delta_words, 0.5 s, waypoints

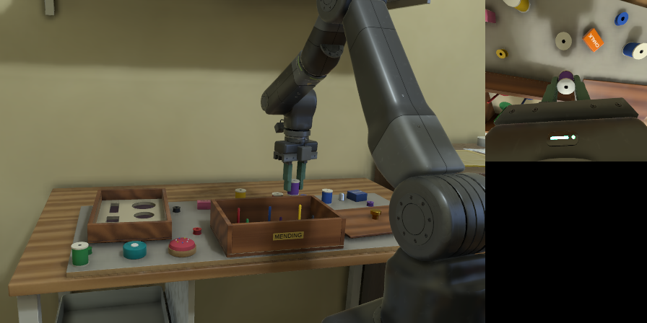R 149 326 1173, 0 100 0, 85 0 53, 30. Base. Camera 421, 1 22 98, 100 -4 0

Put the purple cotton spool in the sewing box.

R left 26 up 27 near 106 tipaway 0 close 10 B500500500
